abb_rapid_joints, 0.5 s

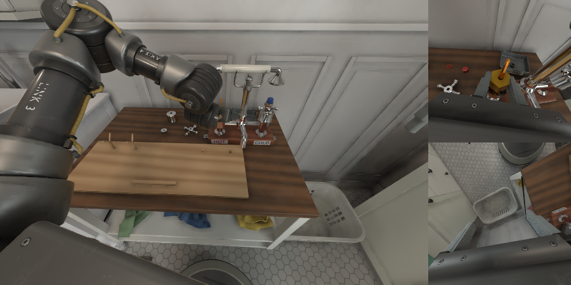R joints -27 146 43 97 -83 48 134, 473 -361 271, 0 0 -100, 0 100 0, 110. L joints 117 19 -114 121 -73 -43 10, 621 138 132, 85 -4 -52, -4 -100 0, 36. Torso joints 579. Base. Head 16 44. Camera 130 22 458, 69 20 -70, 27 -96 0
T_ROB_R: MoveAbsJ [-26.8,146.5,43.4,96.6,-83.3,47.7,134.3], vmax, fine, tool0;
T_ROB_R: g_MoveTo 110.0;
T_ROB_L: MoveAbsJ [117.4,18.6,-113.5,120.5,-73.5,-42.6,10.0], vmax, fine, tool0;
T_ROB_L: g_MoveTo 35.8;
Set_torso [578.9];
Set_base [0.0,0.0,0.0];
Set_head [16.0,44.2];

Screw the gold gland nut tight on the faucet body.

T_ROB_R: MoveAbsJ [-27.0,146.4,43.3,96.5,-83.2,47.6,134.2], vmax, fine, tool0;
T_ROB_L: MoveAbsJ [112.6,32.3,-108.5,121.4,-53.5,-41.0,-25.2], vmax, fine, tool0;
T_ROB_L: g_MoveTo 20.7;
